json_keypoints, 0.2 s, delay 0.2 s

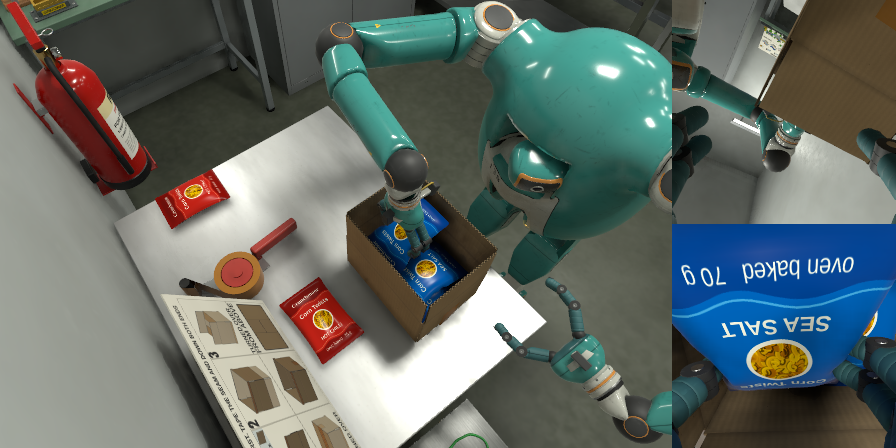R 407 -53 149, -7 0 -100, -3 100 0, 75, tips 0 -48 146, 12 46 146, -12 44 146. L 332 217 181, 2 -100 2, 90 1 -43, 106, tips 0 62 145, 12 -61 147, -12 -61 147. Base. Camera 761 280 987, -26 -45 -86, -82 57 -4
{"right": {"points": [415.0, -52.2, 269.0, 408.6, -100.3, 149.4, 405.5, -5.0, 149.2], "thumb": [0.0, -47.8, 145.5], "index": [11.5, 45.7, 146.4], "middle": [-11.5, 43.5, 146.4]}, "left": {"points": [329.2, 337.2, 178.5, 388.4, 217.9, 153.1, 274.7, 216.6, 207.9], "thumb": [0.0, 62.1, 145.1], "index": [11.5, -61.2, 146.8], "middle": [-11.5, -61.1, 146.9]}, "base": [0.0, 0.0, 0.000]}

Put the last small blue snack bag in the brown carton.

{"right": {"points": [414.5, -53.9, 208.3, 407.8, -100.3, 88.5, 404.7, -7.5, 88.7], "thumb": [0.0, -46.5, 145.6], "index": [11.5, 43.8, 146.4], "middle": [-11.5, 42.5, 146.4]}, "left": {"points": [328.9, 337.1, 177.4, 388.2, 217.8, 151.7, 274.3, 216.5, 206.9], "thumb": [0.0, 62.3, 145.1], "index": [11.5, -61.5, 146.9], "middle": [-11.5, -61.5, 146.8]}}
